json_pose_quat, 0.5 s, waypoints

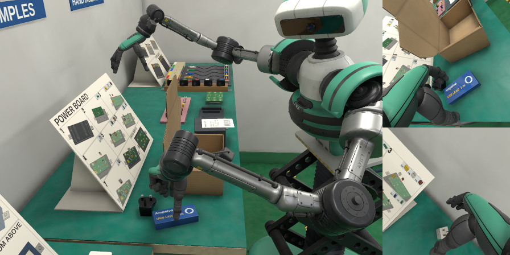R 650 -352 252, 1 0 -100, 100 0 1, 96, tips 15 -12 123, 21 106 124, 4 106 125, -13 107 122, -28 104 102. L 560 252 76, 10 0 -100, -10 99 -1, 73, tips 15 -3 124, 24 -91 125, 7 -91 125, -10 -40 66, -22 -39 59. Base. Camera 598 902 571, -12 -90 -42, -99 15 -3
{"right": {"position": [0.650, -0.352, 0.252], "rotation": [0.001, 0.707, 0.707, 0.004], "gripper": 0.096, "thumb": [0.015, -0.012, 0.123], "index": [0.021, 0.106, 0.124], "middle": [0.004, 0.106, 0.125], "ring": [-0.013, 0.107, 0.122], "little": [-0.028, 0.104, 0.102]}, "left": {"position": [0.560, 0.252, 0.076], "rotation": [0.050, -0.052, 0.997, -0.001], "gripper": 0.073, "thumb": [0.015, -0.003, 0.124], "index": [0.024, -0.091, 0.125], "middle": [0.007, -0.091, 0.125], "ring": [-0.010, -0.040, 0.066], "little": [-0.022, -0.039, 0.059]}, "base": [0.000, 0.000, 0.000]}

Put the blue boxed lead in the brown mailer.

{"right": {"position": [0.649, -0.352, 0.252]}, "left": {"position": [0.562, 0.254, 0.060], "rotation": [0.053, -0.054, 0.997, 0.004], "gripper": 0.075, "thumb": [0.014, -0.002, 0.124], "index": [0.024, -0.092, 0.125], "middle": [0.006, -0.091, 0.125], "little": [-0.021, -0.039, 0.059]}}
